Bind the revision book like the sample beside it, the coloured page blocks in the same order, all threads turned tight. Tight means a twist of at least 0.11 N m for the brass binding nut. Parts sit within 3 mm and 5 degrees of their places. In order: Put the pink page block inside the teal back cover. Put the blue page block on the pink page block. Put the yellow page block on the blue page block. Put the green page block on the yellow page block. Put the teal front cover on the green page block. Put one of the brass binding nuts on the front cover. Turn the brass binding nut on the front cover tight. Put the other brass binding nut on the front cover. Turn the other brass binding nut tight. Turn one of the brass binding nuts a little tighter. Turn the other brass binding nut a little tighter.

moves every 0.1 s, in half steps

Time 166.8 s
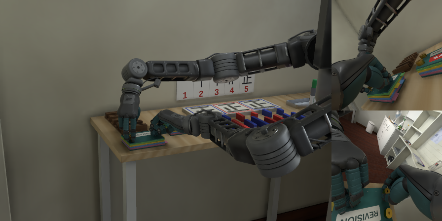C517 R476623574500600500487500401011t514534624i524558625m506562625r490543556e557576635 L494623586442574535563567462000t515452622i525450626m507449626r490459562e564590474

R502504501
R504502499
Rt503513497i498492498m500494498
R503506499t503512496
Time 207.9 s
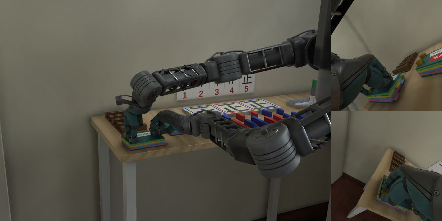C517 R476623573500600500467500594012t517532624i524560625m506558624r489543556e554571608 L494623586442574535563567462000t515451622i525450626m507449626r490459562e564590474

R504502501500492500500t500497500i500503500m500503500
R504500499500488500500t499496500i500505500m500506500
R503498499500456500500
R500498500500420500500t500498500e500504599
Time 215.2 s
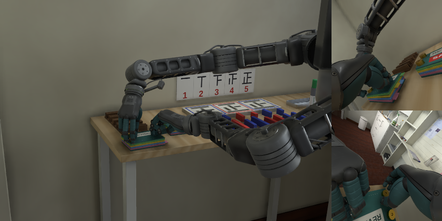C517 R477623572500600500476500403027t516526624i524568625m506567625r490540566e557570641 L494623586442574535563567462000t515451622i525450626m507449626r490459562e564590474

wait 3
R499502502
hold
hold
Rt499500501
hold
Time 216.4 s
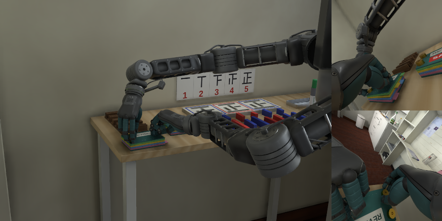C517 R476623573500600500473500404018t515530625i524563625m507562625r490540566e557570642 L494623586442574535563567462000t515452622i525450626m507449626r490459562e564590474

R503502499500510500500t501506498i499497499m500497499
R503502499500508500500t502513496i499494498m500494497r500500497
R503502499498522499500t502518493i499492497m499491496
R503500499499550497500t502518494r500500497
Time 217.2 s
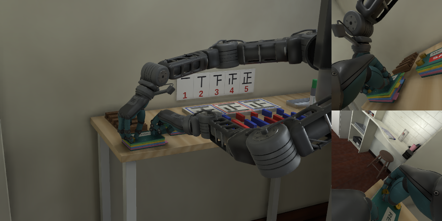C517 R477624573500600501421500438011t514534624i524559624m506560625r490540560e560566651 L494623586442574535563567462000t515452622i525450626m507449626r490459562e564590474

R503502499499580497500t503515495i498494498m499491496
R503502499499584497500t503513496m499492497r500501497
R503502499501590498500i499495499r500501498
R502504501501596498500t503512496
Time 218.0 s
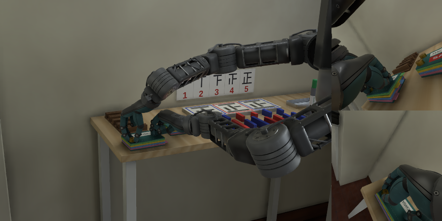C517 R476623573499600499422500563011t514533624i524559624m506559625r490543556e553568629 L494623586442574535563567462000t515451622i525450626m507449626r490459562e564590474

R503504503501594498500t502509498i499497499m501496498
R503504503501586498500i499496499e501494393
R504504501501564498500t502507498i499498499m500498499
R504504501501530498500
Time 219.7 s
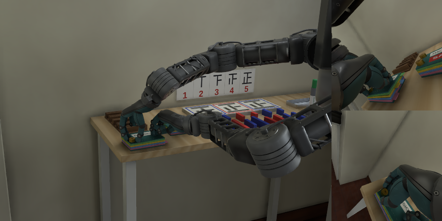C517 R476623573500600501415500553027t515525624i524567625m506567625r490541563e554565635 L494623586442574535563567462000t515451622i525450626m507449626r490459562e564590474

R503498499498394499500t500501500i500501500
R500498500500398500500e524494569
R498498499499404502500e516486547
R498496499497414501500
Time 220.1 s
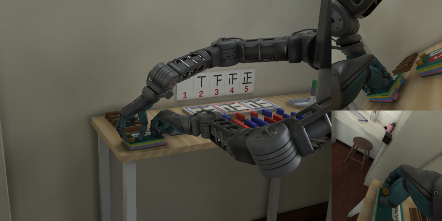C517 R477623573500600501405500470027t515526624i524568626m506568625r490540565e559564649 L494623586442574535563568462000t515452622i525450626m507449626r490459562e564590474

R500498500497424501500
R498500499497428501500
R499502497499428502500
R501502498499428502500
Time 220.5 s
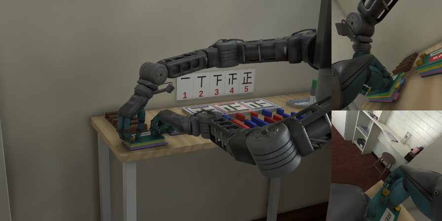C517 R477623573500600500435500424027t515526624i524568626m506568625r490540565e559566650 L494623586442574535563568462000t515452622i525450626m507449626r490459562e564590474

R503504499500432500500e488512465
R503504499500456500500
R501500498
hold
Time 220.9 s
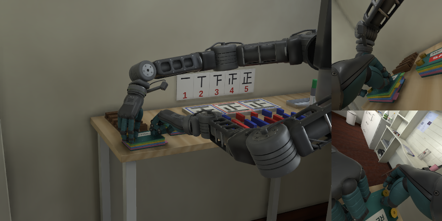C517 R477623572500600499463500407027t515526624i524568626m506568625r490540565e558568645 L494623586442574535563567462000t515451622i525450626m507449626r490459562e564590474

hold
R502502501500504500500t500504500i500495500m500495500
R502502501500508500500
R502502501500510500500t500504500i500494500m500495500
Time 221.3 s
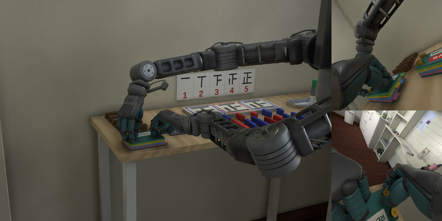C517 R477624573500600500460500408021t515529624i524564626m506564625r490540565e558568645 L494623586442574535563567462000t515451622i525450626m507449626r490459562e564590474

R502500501500510500500t500504500i500496500m500496500
R500500500500510500500i500497500
R501502498500514500500t500501500m500499500
R503502499500534500500t501508497i499495498m500496498r500500499
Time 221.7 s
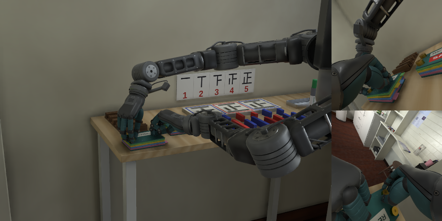C517 R476624573500600500453500412015t515531624i524560626m506561626r490540565e558568647 L494623586442574535563567462000t515452622i525450626m507449626r490459562e564590474

R502502501500556500500t502516494i499492497m500492496r500500497
R502502501500568500500t502518494i499492497m500491496
R503500499499572497500t502518494i498491497r500500497e501484509
R503500499499574497500m499491496r500500497
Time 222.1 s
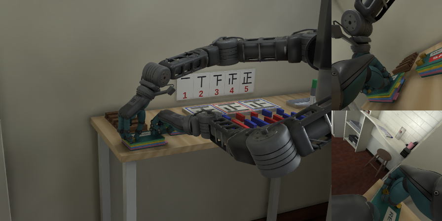C517 R476624573500600500418500443011t515534623i524559625m506560625r490540562e559564651 L494623586442574535563568462000t515451622i525450626m507449626r490459562e564590474

R503502499499578497500t503518494i498490497m499490496
R503502499499588497500t503517494r500501497
R502502501501598498500t502514495i498491497m500492497
R502504501501604498500t502512496i498492497m500493497r500501497
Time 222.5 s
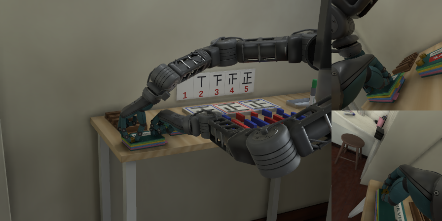C517 R476623573500600500400500503010t515534623i524559625m506560625r490541559e557563644 L494623586442574535563567462000t515451622i525450626m507449626r490459562e564590474

R502504501501608498500t501510497i498494498m500495498e477504413
R502504501501610498500t501509497i499494498r500501498
R503504503501608498500t501507498i499495498m500496499
R504504501501598498500t501508498r500501499
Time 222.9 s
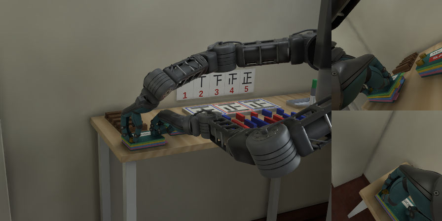C517 R476623573500600500426500567011t515533624i524558625m506559625r490542556e552565624 L494623586442574535563567462000t515451622i525450626m507449626r490459562e564590474

R504504501501590498500t501509497
R504504501500568500500t501510497
R504504501500532500500
Rt501511497i499494498m500496498
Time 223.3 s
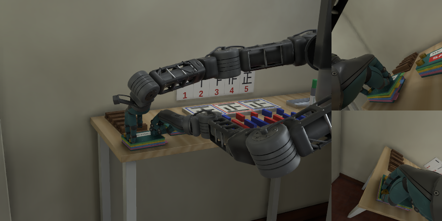C517 R476623573500600500475500597011t515533624i524558625m506559625r490543556e553566606 L494623586442574535563567462000t515451622i525450626m507449626r490459562e564590474

hold
hold
R504504501500496500500t500506498i499497499m500498499e498494508
R504504501500492500500t499500500i499500500m500500501
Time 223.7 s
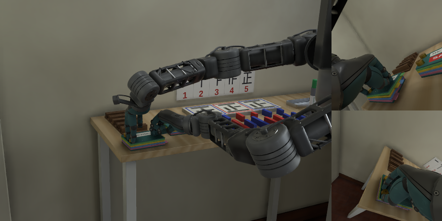C517 R476623573499600500475500597011t515533624i524558625m506559625r490543556e553566606 L494623586442574535563567462000t515452622i525450626m507449626r490459562e564590474

R504502501501488498500t500498500i500502500m500502500
R504502501501482498500t500496500i500504500m500505500
R502502501500452500500t500494500i500507500m500508500r500499502
R502500501500418500500i500508500r500499505
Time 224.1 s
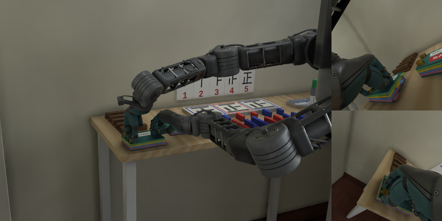C517 R476623573500600501458499591020t515528624i524563625m506564625r490543556e552565613 L494623586442574535563567462000t515451622i525450626m507449626r490459562e564590474

R504500501500400500500t500498500i500507500r500499506e502488618
R503500499500394500500m501502500r500499506
R503500499498392499500i500500501r500499505
R503498499497390501500e522492595
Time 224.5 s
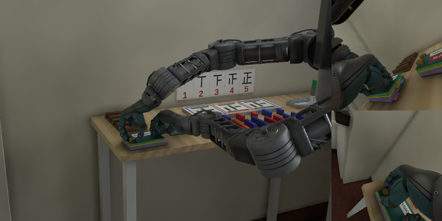C517 R476623573500600501407500536028t515526624i524569625m506568625r490541564e554564637 L494623586442574535563567462000t515451622i525450626m507449626r490459562e564590474

R503498499497396501500r500499502
R501498498499402502500e520492557
R501500498499410502500r500500501
R498498499497420501500e508496521
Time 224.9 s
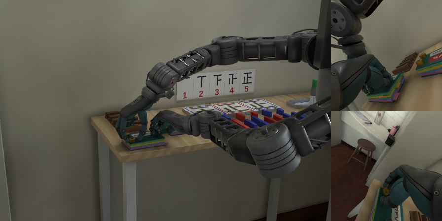C517 R477623573500600501407500464027t515526624i524568626m507568625r490540566e559562650 L494623586442574535563567462000t515451622i525450626m507449626r490459562e564590474

R500502500497428501500
R498500499499444502500
R500502500499470502500
hold
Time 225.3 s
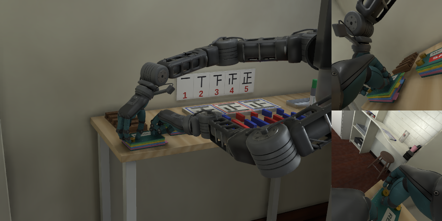C517 R477623572500600500428500431027t515526624i524568626m507568625r490540566e559564651 L494623586442574535563567462000t515451622i525450626m507449626r490459562e564590474

hold
hold
R501500498501504498500t500503501i500493500m500496501
R501502496501506498500
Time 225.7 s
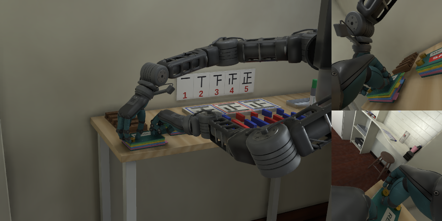C517 R476624573500600500428500431025t515527624i524567626m507567625r490540566e559564651 L494623586442574535563567462000t515451622i525450626m507449626r490459562e564590474

R503502499500506500500t500504500i500493499m500495500
R502502501500506500500t500506500m500494500
R502502501500508500500t500504500m500498500
R503502499500508500500t500507498i499496499m500497498r500500499
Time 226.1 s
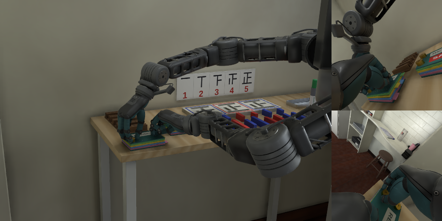C517 R476623573500600500424500435016t515530625i524560625m507561626r490540566e559563651 L494623586442574535563567462000t515451622i525450626m507449626r490459562e564590474

R503502499500506500500t502516495i498492498m499494497r500500497
R501502498500510500500t503522492i498489497m499490496
R501502498500536500500t502517494i498491497m499492496r500500497
R502502501500562500500t502514496i499493498m500493498r500500497
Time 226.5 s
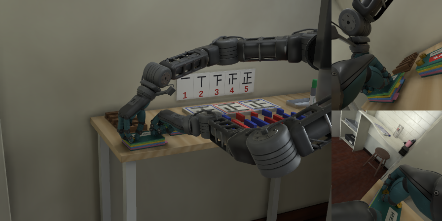C517 R477624572500600500419500441011t515533624i524557625m506560625r490540564e559563651 L494623586442574535563568462000t515451622i525450626m507449626r490459562e564590474

R502504501498576499500t501512496i499494498r500500497
R502504501499590497500t501510497i499495499m500494498r500500497
R502504501501600498500r500501497
R502504501501604498500t500505499i499497499m500497499
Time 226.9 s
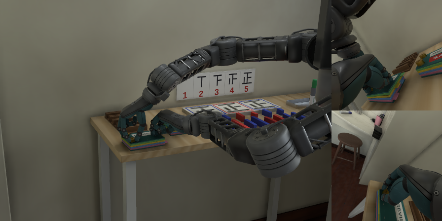C517 R476623572500600500400500507011t515533624i524557625m506561625r490541559e556562643 L494623586442574535563567462000t515451622i525450626m507449626r490459562e564590474

R503506503499604497500r500501498
R503506503501604498500t501505499r500501498e481504402
R504506501501602498500i499498499
R504506501501598498500t504506498m500496498r500501499
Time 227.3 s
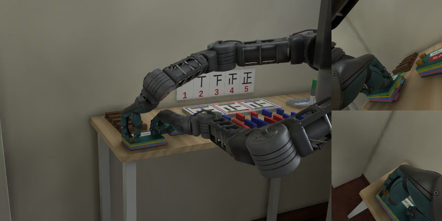C517 R476623573499600500433500575012t513532624i524557625m506561625r490542557e552564623 L494623586442574535563567462000t515451622i525450626m507449626r490459562e564590474

R506506502499586497500t504505499m500498499r500501500
R506506500501552498500t505507498m500496499
R506506500501518498500t505510497i499495498m499494498
R508506502t504513496i499494498m499493497
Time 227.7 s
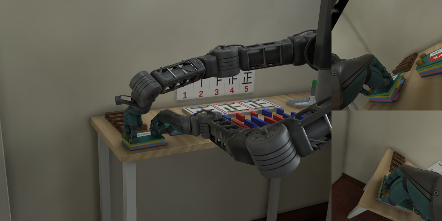C517 R476623573499600500469499595012t515533624i524557625m506561625r490543557e553565608 L494623586442574535563567462000t515452622i525450626m507449626r490459562e564590474

Rm499492497
Rt502514496i498493498r500500499
Rt501510497i498495498m500495498
R506504502499496497500t500503499i499499499m500499499r499500500
R506504502499492497500t500499500i500502500m500502500r500500501
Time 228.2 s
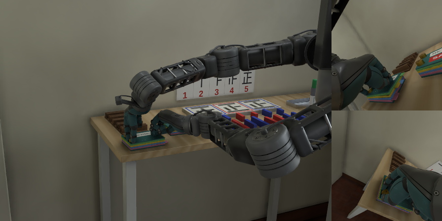C517 R476623573499600500468500595012t515532624i524557625m506561625r490543556e553565609 L494623586442574535563567462000t515452622i525450626m507449626r490459562e564590474

R506502502500490500500t500497500i500504500m500504500
R504502501500490500500t500495500i500506500m500505500
R504502501499488497500t500493500i500509500m500505500r500498504
R503500499499482497500t500496500i500509500r500498506
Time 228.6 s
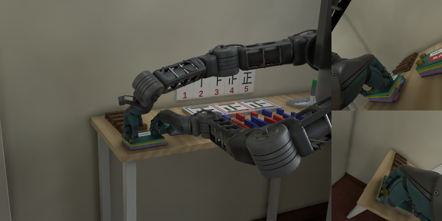C517 R476623573500600500461500592023t515527624i524564625m506566625r490542558e552565612 L494623586442574535563567462000t515451622i525450626m507449626r490459562e564590474

R501500498500454500500i499508501r500498507e497488556
R501502498499426502500i499502500r500499505
R504500501500412500500i499498500
R504500499500406500500
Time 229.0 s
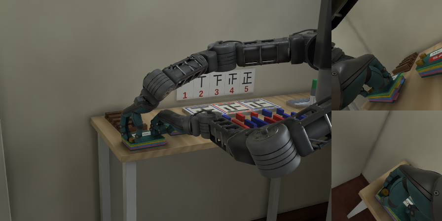C517 R476623573500600501423500564028t515525624i523570625m506567625r490540565e553564628 L494623586442574535563567462000t515451622i525450626m507449626r490459562e564590474

R503500499499404502500r500500501e517492592
R503500499499406502500
R501500498498406499500
R501502498498414499500e519502552
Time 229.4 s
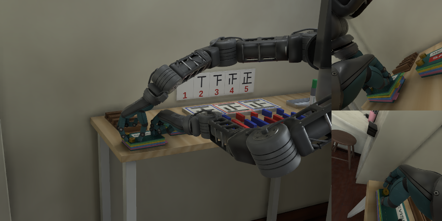C517 R477623573500600501400500498028t515525624i523568625m506567625r490540566e557563645 L494623586442574535563568462000t515451622i525450626m507449626r490459562e564590474

R500500500497448501500
hold
R501502498
R501502498500500500500
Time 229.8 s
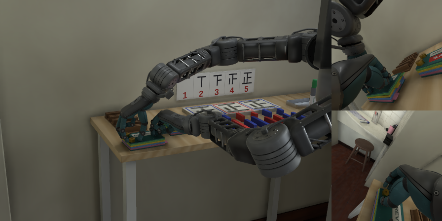C517 R477623573500600500403500476028t515525624i523568625m506567625r490540566e558563649 L494623586442574535563567462000t515451622i525450626m507449626r490459562e564590474

hold
R500502500
Rt500506500i500496500m500496500
R498502499500504500500t500509500
R499502497500506500500t500504500i500496500m500496500
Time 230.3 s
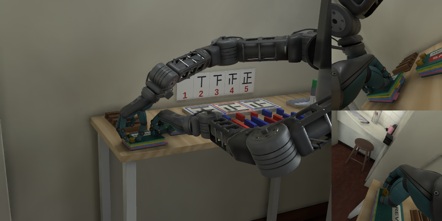C517 R476623573500600500403500476021t515529624i523565625m506564625r490540566e558563648 L494623586442574535563567462000t515451622i525450626m507449626r490459562e564590474

R501504498500508500500t500504500i500496500m500496500
R500504500500508500500t500499500i500496500m500496500
R502504501500506500500t500501500i500501500m500501500
R502504501500506500500t501509498i500499499m500499499r500500499
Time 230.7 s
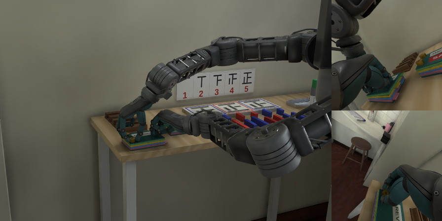C517 R476623572500600500402500481017t515529624i523561625m506561625r490540566e558563648 L494623586442574535563567462000t515451622i525450626m507449626r490459562e564590474

R502504501500508500500t502518494i499494498m500494497r500500497
R503504499500516500500t503525491i499490497m500490496
R501504498500544500500m500491496r500500497e490496474
R500504500501572498500i499492497m499489495r500500497
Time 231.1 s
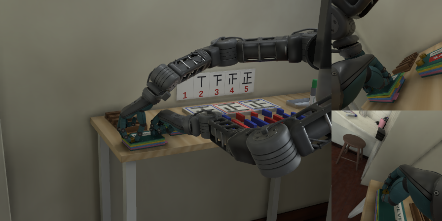C517 R476624572500600500400500498011t514534623i523558624m506561624r490540563e557563645 L494623586442574535563568462000t515451622i525450626m507449626r490459562e564590474

R500504500501586498500t504522491m499488495
R500504500500590500500r500500497
R499504502500592500500t508522492e484506413
R499504502500592500500r500501497
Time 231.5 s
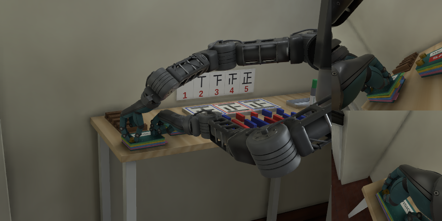C517 R476623572500600500419500558009t510535623i524557623m506561624r490540559e553564630 L494623586442574535563567462000t515451622i525450626m507449626r490459562e564590474

R501504503501592498500
R503504503501582498500t511520493r500501498
R504504501501550498500
R504504501500518500500t512516495i498497499m500490496r500501499
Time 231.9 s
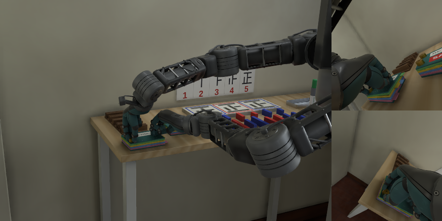C517 R475623572500600500461500592009t510535623i524557623m506561624r490542557e552566611 L494623586442574535563567462000t515451622i525450626m507449626r490459562e564590474

hold
Rt511517494r500501499
R504504501t507512496i499497499m500493497
R504504501500496500500t502504499i500498499m500498499
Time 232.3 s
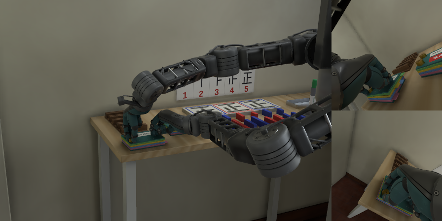C517 R475623572500600500462500592011t512534623i523558624m506561624r490543556e552566611 L494623586442574535563567462000t515451622i525450626m507449626r490459562e564590474

R504504501500492500500t500499500i500501500m500501500r500499501
R504502501501492498500t500497500i500503500m500503500
R504502501501490498500t500494500i500505500m500506500
R502500501500490500500t502493501i500507501m500507501r500499504e498492514
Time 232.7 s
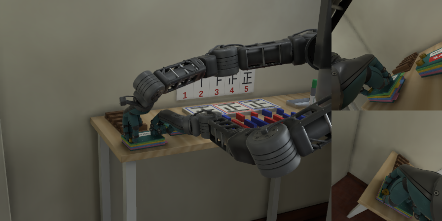C517 R476623573500600500456500590017t511531623i524562624m506564624r490542557e552566613 L494623586442574535563567462000t515451622i525450626m507449626r490459562e564590474

R502500501500484500500t503495501i500508501m500507501r500499505
R501500498500456500500r500499506
R503500499500426500500i500502501m500503501r500499505
R504500501499410502500t501500500r500500504e507492601
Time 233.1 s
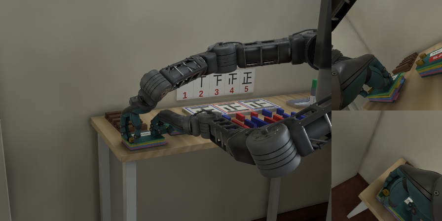C517 R476623573500600501430500572029t514526624i524569625m506570625r490540563e552564624 L494623586442574535563567462000t515451622i525450626m507449626r490459562e564590474

R502500501499406502500
R503500499500406500500e518490588
R503500497500404500500m500499500r500500501
R501502498498404499500
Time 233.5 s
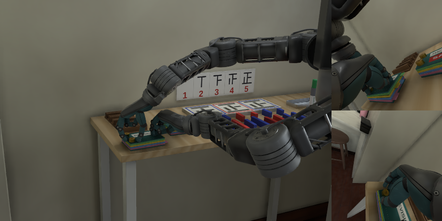C517 R476623572500600501400500509029t515526624i524568626m506571625r490540566e556563643 L494623586442574535563568462000t515451622i525450626m507449626r490459562e564590474

R500502500497414501500m500498500e516498547
R500502500497448501500m500498500
hold
hold
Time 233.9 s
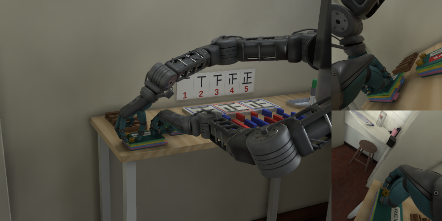C517 R476623572500600500405500468028t515526624i524568626m506568625r490540566e558562649 L494623586442574535563567462000t515451622i525450626m507449626r490459562e564590474

hold
hold
Ri500498500m500499500
R502502501500502500500t500504500i500494500m500495500
R502504501500506500500
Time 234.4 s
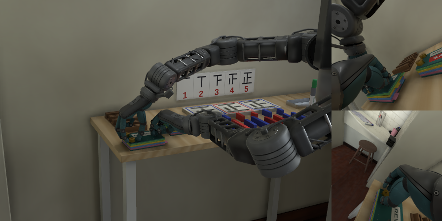C517 R476623572500600500405500470023t515527624i524564626m506565625r490540566e558562649 L494623586442574535563567462000t515451622i525450626m507449626r490459562e564590474

R500504500500508500500t500505500i500494500m500495500
R501504498500508500500t500505500m500495500
R501504498500506500500t500506500
R503504499500506500500t500502500i500498500m500499500
